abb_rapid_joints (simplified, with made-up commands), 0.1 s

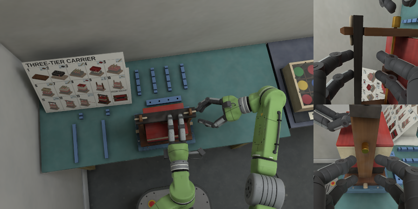R joints 20 -16 79 28 110 -136 40, 484 -129 196, 2 86 -50, 100 0 3, 27, tips 18 -21 146, 18 22 147, -18 22 147, -18 -22 147. L joints -55 -47 54 92 -54 -63 89, 466 -20 260, 99 -7 -15, -15 -1 -99, 34, tips 18 24 146, 18 -26 147, -18 -26 147, -18 24 147. Torso joints 773. Base. Camera 268 67 1235, 26 -3 -96, -14 -99 -1
T_ROB_R: MoveAbsJ [20.5,-16.0,79.2,27.7,110.0,-136.5,40.0], v10, fine, tool0;
T_ROB_R: g_MoveTo 27.3;
T_ROB_R: Set_thumb [18.0,-21.4,146.4];
T_ROB_R: Set_index [18.4,21.9,146.5];
T_ROB_R: Set_middle [-18.4,21.7,146.7];
T_ROB_R: Set_ring [-18.4,-21.8,146.7];
T_ROB_L: MoveAbsJ [-55.2,-46.8,54.1,92.5,-54.4,-63.2,89.2], v10, fine, tool0;
T_ROB_L: g_MoveTo 33.6;
T_ROB_L: Set_thumb [18.4,23.7,146.4];
T_ROB_L: Set_index [18.4,-25.9,146.9];
T_ROB_L: Set_middle [-18.4,-26.3,147.0];
T_ROB_L: Set_ring [-18.4,23.9,146.7];
Set_torso [773.2];
Set_base [0.0,0.0,0.0];

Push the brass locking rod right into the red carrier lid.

T_ROB_R: MoveAbsJ [20.7,-15.7,79.2,27.3,110.2,-136.9,40.1], v20, fine, tool0;
T_ROB_R: g_MoveTo 27.4;
T_ROB_R: Set_thumb [17.9,-21.0,146.6];
T_ROB_R: Set_index [18.4,21.4,146.6];
T_ROB_R: Set_middle [-18.4,21.4,146.8];
T_ROB_R: Set_ring [-18.4,-21.1,146.7];
T_ROB_L: MoveAbsJ [-55.1,-46.8,54.3,92.5,-54.0,-63.2,88.7], v20, fine, tool0;
T_ROB_L: g_MoveTo 29.7;
T_ROB_L: Set_thumb [18.4,23.6,146.4];
T_ROB_L: Set_index [18.4,-22.8,146.6];
T_ROB_L: Set_middle [-18.4,-22.7,146.8];
T_ROB_L: Set_ring [-18.4,23.5,146.6];
